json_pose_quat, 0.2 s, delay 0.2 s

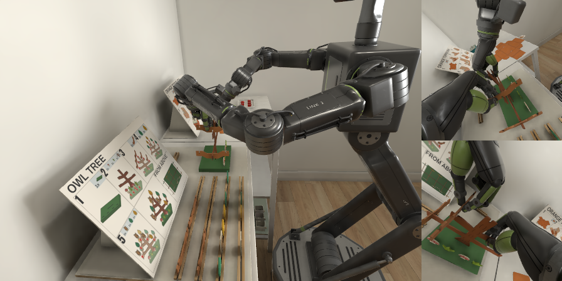R 527 -51 162, 5 1 -100, 99 9 5, 0, tips 15 40 124, 25 52 126, 6 53 125, -10 43 55, -22 42 51. L 537 49 194, -9 -9 -99, -6 99 -9, 0, tips 16 -40 124, 24 -53 125, 7 -52 125, -10 -43 56, -22 -42 51. Base. Camera 339 877 554, 20 -87 -44, -98 -19 -7
{"right": {"position": [0.527, -0.051, 0.162], "rotation": [0.015, 0.674, 0.738, 0.021], "gripper": 0.000, "thumb": [0.015, 0.040, 0.124], "index": [0.025, 0.052, 0.126], "middle": [0.006, 0.053, 0.125], "ring": [-0.010, 0.043, 0.055], "little": [-0.022, 0.042, 0.051]}, "left": {"position": [0.537, 0.049, 0.194], "rotation": [0.047, 0.027, -0.997, 0.046], "gripper": 0.000, "thumb": [0.016, -0.040, 0.124], "index": [0.024, -0.053, 0.125], "middle": [0.007, -0.052, 0.125], "ring": [-0.010, -0.043, 0.056], "little": [-0.022, -0.042, 0.051]}, "base": [0.000, 0.000, 0.000]}

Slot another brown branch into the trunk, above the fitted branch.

{"right": {"rotation": [0.015, 0.674, 0.739, 0.020], "thumb": [0.017, 0.060, 0.116], "index": [0.021, 0.040, 0.121], "middle": [0.005, 0.046, 0.122], "ring": [-0.010, 0.044, 0.055]}, "left": {"position": [0.536, 0.049, 0.189], "rotation": [0.047, 0.026, -0.997, 0.054], "thumb": [0.017, -0.058, 0.116], "index": [0.022, -0.044, 0.122], "middle": [0.006, -0.043, 0.120], "ring": [-0.010, -0.044, 0.056], "little": [-0.021, -0.041, 0.052]}}
